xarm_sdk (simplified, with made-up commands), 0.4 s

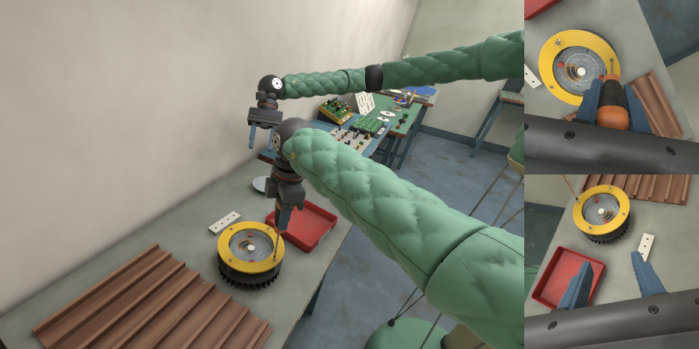R 833 -241 266, 8 70 -71, 99 -10 0, 50. L 771 61 227, 0 0 -100, -23 97 0, 27. Base. Camera 841 551 658, -2 -85 -53, -100 -3 9
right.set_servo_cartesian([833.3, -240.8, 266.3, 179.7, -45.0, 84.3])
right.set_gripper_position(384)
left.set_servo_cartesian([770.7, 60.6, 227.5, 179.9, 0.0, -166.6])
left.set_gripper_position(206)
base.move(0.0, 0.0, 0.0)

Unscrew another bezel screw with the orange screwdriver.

right.set_servo_cartesian([833.4, -240.9, 266.1, 179.7, -45.1, 84.3])
left.set_servo_cartesian([769.2, 61.2, 219.4, 179.9, 0.1, -147.0])
left.set_gripper_position(1)
base.move(0.0, -0.1, 0.0)
